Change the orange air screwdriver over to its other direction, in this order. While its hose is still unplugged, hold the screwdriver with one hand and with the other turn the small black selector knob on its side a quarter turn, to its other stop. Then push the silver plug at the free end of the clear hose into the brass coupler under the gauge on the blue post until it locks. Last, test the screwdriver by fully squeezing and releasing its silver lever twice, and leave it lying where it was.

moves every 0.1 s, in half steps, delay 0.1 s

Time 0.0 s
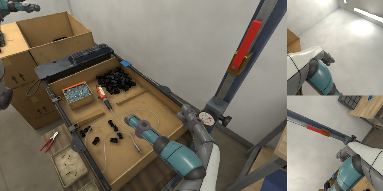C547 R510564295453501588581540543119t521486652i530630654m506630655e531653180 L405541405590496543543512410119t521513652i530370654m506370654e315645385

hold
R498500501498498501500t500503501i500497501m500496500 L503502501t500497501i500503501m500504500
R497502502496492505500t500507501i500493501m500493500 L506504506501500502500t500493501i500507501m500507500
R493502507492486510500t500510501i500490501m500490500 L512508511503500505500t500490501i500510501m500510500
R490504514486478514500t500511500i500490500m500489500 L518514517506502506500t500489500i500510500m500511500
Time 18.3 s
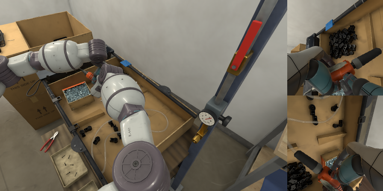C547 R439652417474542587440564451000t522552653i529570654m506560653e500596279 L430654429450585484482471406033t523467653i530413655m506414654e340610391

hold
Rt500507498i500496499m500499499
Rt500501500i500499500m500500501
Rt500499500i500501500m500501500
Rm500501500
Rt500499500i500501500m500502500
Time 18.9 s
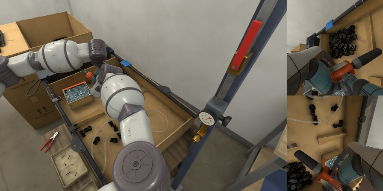C547 R439652417475542587441564452000t522550653i529571654m506560654e501596279 L430654429450585484482471406033t523467653i530413655m506414654e340610391

Rt500499500i500502500m500502500
Rt500495500i500506500m500505500
Rt499489499i500512500m500513500
Rt499486500i500514501m500514501 Lt500463486
Rt499488500i500508501
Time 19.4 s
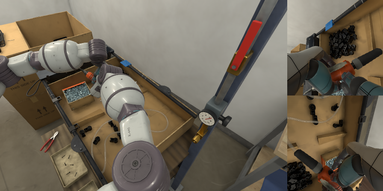C547 R439653417474542587441564452011t522543652i529580654m506570653e500596279 L430654429450585484482471406033t523467653i531413655m506414654e340610391

Rt500497501i500500501
Rt500502500i500496500m500502500
Rt500503500i500495500
Rt500502500i500496500
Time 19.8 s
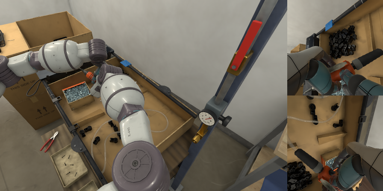C547 R439653417474542587441564452022t521538653i529582655m506577654e500596279 L430653429450585484482471406034t522467653i531413655m506413654e340610391

Ri500497500
R501498497i500497500
R500494493
R502490484
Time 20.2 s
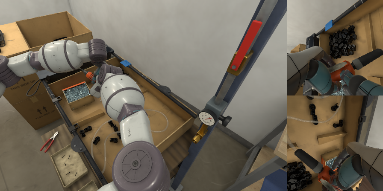C547 R439652417474542587441564452019t521539653i529578655m506577654e500596279 L430654429450585484482471406034t522467653i531413655m506413654e340610391

R501480473
R502472460
R503470457
R502474463
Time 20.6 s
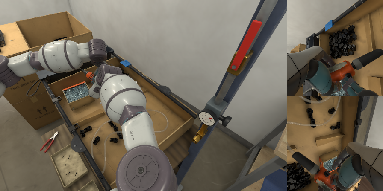C547 R439648411475542587441565452018t521539653i529577655m506577654e503593275 L430654429450585483482471406034t522467653i531413655m506413654e340610391

R502484477
hold
hold
R500498500
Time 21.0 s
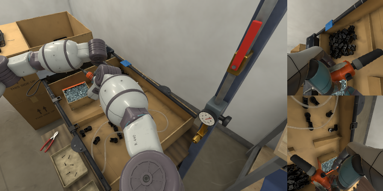C547 R439646407475542587441564452018t521539653i529577655m506577654e506590270 L430653429450585484482471406034t522467653i531413655m506413654e340610391

hold
hold
hold
R499498498
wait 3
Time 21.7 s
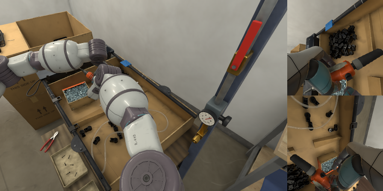C547 R439645407474542587441564452018t521539653i529577655m506577654e506590270 L430654429450585484482471406034t522467653i531413655m506413654e340610391

R508492483 Lt500463486m501514496
R517486465501500502500
R537476440505498504500 L502498499502506496500
R554472421509498506500 L504504499506516494500
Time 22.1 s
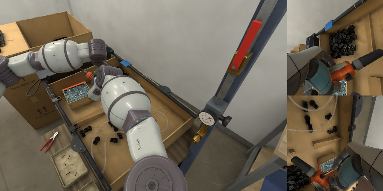C547 R442644402474541587440564452018t521539653i529577655m506577654e509589267 L430654429450585484481471406034t521467653i531414655m507413654e340610391

R569470412513498508500 L504512502510526493500
R573472411513498508500 L504518502512532492500
R577476413513496508500 L502524506512536490500
R576476416513496508500e553536388 L499526510511536488500e446512495
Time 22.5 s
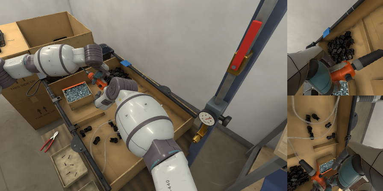C547 R455637384472532590437565457018t521539653i529577655m506577654e522592246 L431658431452588500462479410034t521467653i531414655m507413654e335612391

R578478415513498508500e544538385 L496528512510536486500e440514492
R578476415514498507500e542542386 L495532515509538485500e436518490
R581480415514496507500e535548386 L492538520508538483500e426522486
R580478418514496507500e527544389 L489544527507536481500e424524483
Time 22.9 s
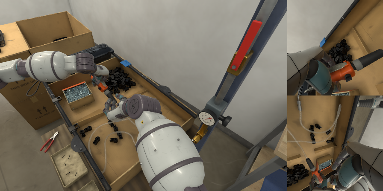C547 R471632366469521593434566463018t521539653i529577655m506577654e532599222 L431665434462590519438490422034t521467653i531414655m507413654e323616390

R580480418514498507500 L482556534503534479500e419528479
R580476418515498505500 L478562539496534476500e422528477
R580478418515500505500 L474568541491528475500e436524480
R580480418513500506500 L475568543487522477500e450520483
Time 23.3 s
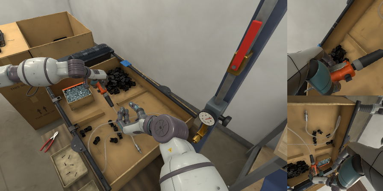C547 R488627349467510594432566469018t521539653i529577655m506577654e536608199 L429678442480594526420500440034t520467653i531414655m507413654e308621386

R583478419513500506500 L479560538487516480500e468516488
R583478419514500503500 L482552531483510482500
R582478417516500502500 L485546522485504484500t503463486i498526492
R582478417513500501500 L488540518487502487500
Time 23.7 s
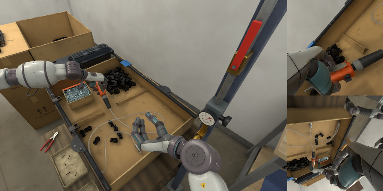C547 R505622332468500595430567476018t521539653i529577655m506577654e535614179 L425691449494598518415504448034t520467653i531414655m507413654e300625384

R583478419513502501500e482508418 L490534514486502490500
R581478420513504501500 L493528512487502492500
R580478418513504501500 L496524508491500494500
R580480418512504499500 L496520505494500494500
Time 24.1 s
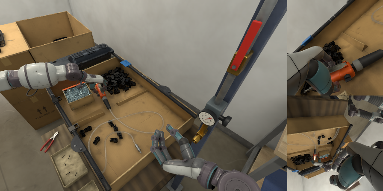C547 R522617315470491595429568484018t521539653i529577655m506577654e532617161 L424699451501600509414505449034t520467653i529414655m507413654e300627383

R581480420511506498500 L497518502492500496500t504462486
R580480421511506498500 L497518502492500496500
R578478422511508498500e477498448 L498514501492500496500
R574480427509508496500e479496454 L500506500
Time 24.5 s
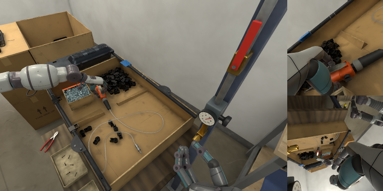C547 R539613298474484595429570492018t521539653i529577655m506577654e527619148 L424704452504600504415505448034t520467653i529414655m507413654e300629383

R558484443508508497500e483494463 L499504498
R538492463505506497500
R518494483
hold
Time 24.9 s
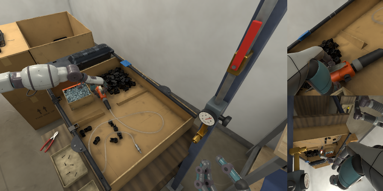C547 R550610287478481596431572499018t521539653i529577655m506577654e523618140 L424705452504600502415504448034t519467653i529414655m507413654e301630384

R500500500
Lt505462486
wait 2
R498500501
hold
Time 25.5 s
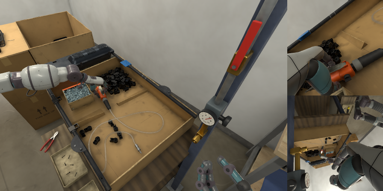C547 R550610287478481596431572499018t521539653i529577655m506577654e523618140 L424705452504600502415504448034t520467653i529414655m507413655e301630384

R498500501
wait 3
L499504498t503480495i500513497m500508498
Lt500501500i500501500m500501500
Li500499500m500499500
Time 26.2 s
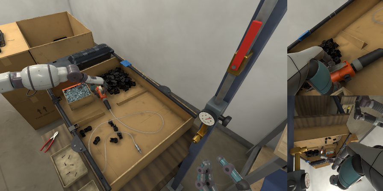C547 R550610287478481596431572499018t521539653i529577655m506577654e523618140 L424705452504600502415504448034t520468653i530414655m507413655e301630384

hold
Lt500499500i500499500m500499500
Lt500500499i500499500m500499500
Lt500503500i500495500m500495500
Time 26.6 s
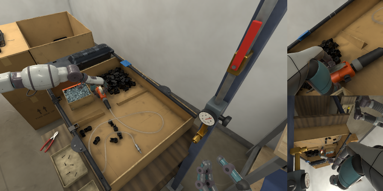C547 R550610287478481596431572499018t521539653i529577655m506577654e523618140 L424705452504600502415504448038t519470654i530412655m507411655e301630384

Lt500504499
L496502498i500497500m500498500
Lt501504499
L496498498i500501500
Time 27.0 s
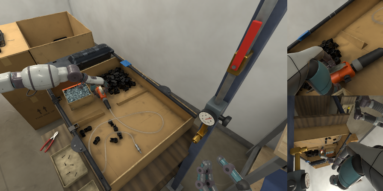C547 R550610287478481596431572499018t521539653i529577655m506577654e523618140 L424705452504600502415504448044t519471653i530408655m506407655e301630384

L495492496t501504500m500502500
L495478496t500504500e492484498
L496460498i500501500m500503500e492482498
L504436495498498501500t500502500e494482499
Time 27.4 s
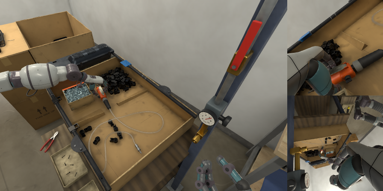C547 R550610287478481596431572499018t521539653i529577655m506577654e523618140 L424702452504600502415505448046t520475652i530409655m507409655e301629384

L510418486494496502500t501500501i500501500e498478501
L525412472489492502500t501498501i500501500
L542422451482486505500m499500500
L559444433477482508500t501498500
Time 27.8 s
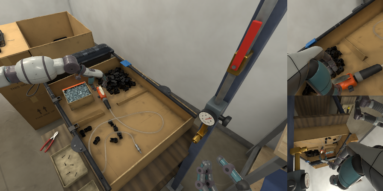C547 R550610287478481596431572499018t521539653i529577655m506577654e523618140 L427685447503600497417501444044t520475653i530410655m506411655e300624384

L567468420477480508500
L571486415478480507500e552490516
L570494410482482505500e548490514
L570496410486484504500e549492513
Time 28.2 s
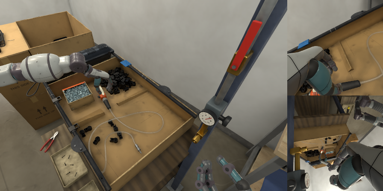C547 R550610287478481596431572499018t521539653i529577655m506577654e523618140 L441679430500598481426487434043t521473653i530410655m506411655e310622387

L566504408491484504500e549498513
L569504409493486504500e554498512
L566506408496490505500e555500511
L568502407499492503500e562498510
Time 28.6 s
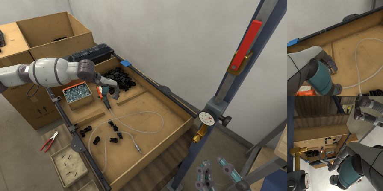C547 R550610287478481596431572499018t521539653i529577655m506577654e523619140 L454679410499597475434481427043t521473653i530410655m506411655e320621390

L565506407504492502500e563500509
R500500500 L566508404506496501500e569500507
L566508404508498502500e571500506
L566508404512502499500e579500503
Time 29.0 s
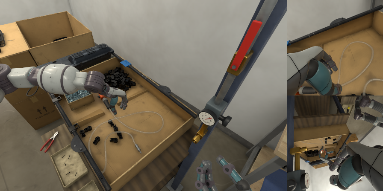C547 R550610287478481596431572499018t521539653i529577655m506577654e523618140 L468681390499597478438482424043t521473653i530410655m506411655e334621391

L563510403514506500500e582502501
L563512403516510499500e583504498
L563516403516512499500e589502494
L560518405516516499500
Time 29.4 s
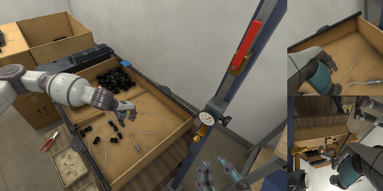C547 R550610287478481596431572499018t521539653i529577655m506577654e523618140 L481683370499599488434490425043t521473653i530410655m506411655e351621391

L556522410515520497500
L544522428512520497500
L530516451508516497500e542504491
L517508475505510497500
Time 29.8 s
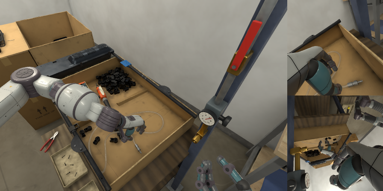C547 R550610287478481596431572499018t521539653i529577655m506577654e523618140 L492687354499600499425499434043t521473653i530410655m506411655e367624389

L507502488502504499500
L501502497
hold
hold
L500500500
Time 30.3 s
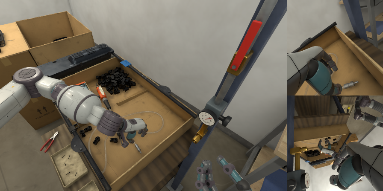C547 R550610287478481596431572499018t521539653i529577655m506577654e523618140 L493688352500600500423500436043t521473653i530410655m506411655e370624389

L501502497500502500500t500499500i500503500m500502500
L501508490500508500500t500495500i500507500m500506500
L503518483500512500500
L503532479500514500500t500496500
L505544478500516500500t500498499i500503499m500502499
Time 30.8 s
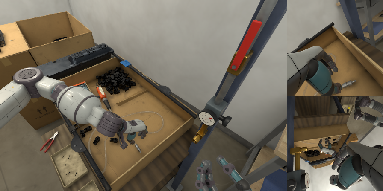C547 R550610287478481596431572499018t521539653i529577655m506577654e523618140 L494690350500600500420500440034t521470653i530416655m506416655e370625389

L503546483500512500500t500499500i500500499m500500499e503520498
L502540492t500499500i500499500e503516498
L501532497499502498500m500499500e499516498
L499530498
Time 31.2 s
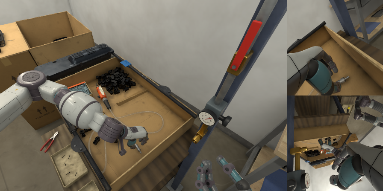C547 R550610287478481596431572499018t521539653i529577655m506577654e523618140 L494698346499600500416500447030t521468653i530417654m506417654e371629388

L500524500
L500522500
L500518500
L500516500
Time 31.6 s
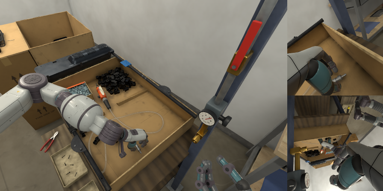C547 R550610287478481596431572499018t521539653i529577655m506577654e523618140 L494704346500600500415500447031t521467653i530416655m506417654e370632388

L500512500
L500510500
hold
hold
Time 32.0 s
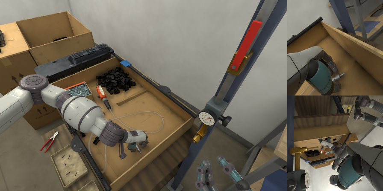C547 R550610287478481596431572499018t521539653i529577655m506577654e523618140 L494706346500600500415500447031t521467653i530417655m506417654e370634388

hold
L500506500t500497501i500504500m500502501
Lt500496500i500505500m500504500
Lt500495500i500506500m500505500
L500508500t500494500i500506500m500505500
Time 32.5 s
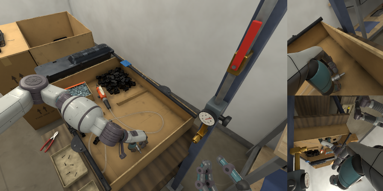C547 R550610287478481596431572499018t521539653i529577655m506577654e523618140 L494706346500600499415500447027t521466654i529420655m506418655e370634388

Li500506500m500505500
Lt500493500i500506500m500505500
Lt500492499i500506500m500505500
Lt500491499i500506500m500505500
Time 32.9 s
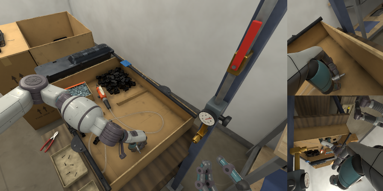C547 R549610287478481596431572499018t521539653i529577655m506577654e523618140 L494706346500600499415499447019t521465654i529427655m506425654e370634388

Lt501495499i500501500m500505500
Lt501491498i500504498m500501499
Lt502484495i500509496m500502498
Lt502477493i500513495m501504497
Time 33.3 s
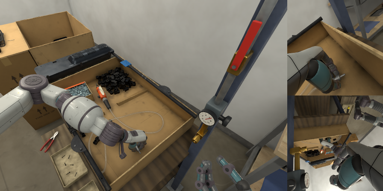C547 R550610287478481596431572499018t521539653i529577655m506577654e523618140 L494706346500600499415499447015t521464654i530429655m506429655e370634388

Lt502476493i500513495
hold
hold
Lt503479493i499514495
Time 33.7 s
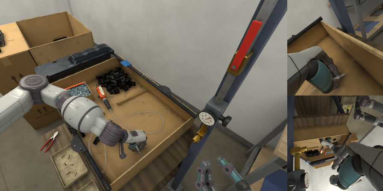C547 R550610287478481596431572499018t521539653i529577655m506577654e523618140 L494706346500600499415499447012t521461654i530430655m506429654e370634388

hold
hold
L501504502
L501498502
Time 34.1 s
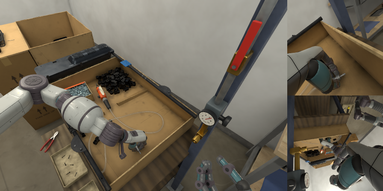C547 R550610287478481596431572499018t521539653i529577655m506577654e523618140 L494706346500600499415500447011t521461653i530430655m506429654e370634388

L501488502
L502470499t503482495i499512496e499480503
L502450496496496501500t503485496i499511496m500503499e502470503
L504432495490490499500t503484496e504464502
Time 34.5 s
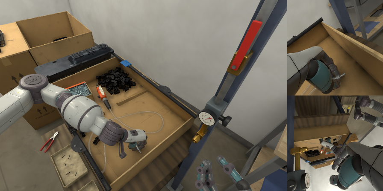C547 R550610288478481596431572499018t521539653i529577655m506577654e523618140 L494704346500600499415500447011t521460653i530429655m506429654e370632388

L508424490483484499500t502485496
L511420483477476501500t503484496
L513426480472472502500t503485496
L516434477471472500500t503484496i499512496e517480496
